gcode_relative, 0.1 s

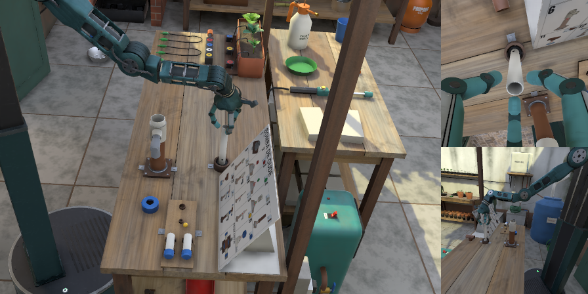R 566 -293 201, 0 0 -100, -96 -27 0, 38, tips 0 -28 153, 24 14 153, -24 14 153. Base. Camera -169 -1426 1253, 41 64 -65, 87 -48 7

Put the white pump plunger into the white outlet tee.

G91 G1 X0.0 Y0.0 Z-6.4 A0.0 B0.0 C0.0 S34.1
M100 (thumb) 0.0 2.7 -0.5
M100 (index) -3.2 -2.4 -0.1
M100 (middle) 3.2 -2.4 -0.1
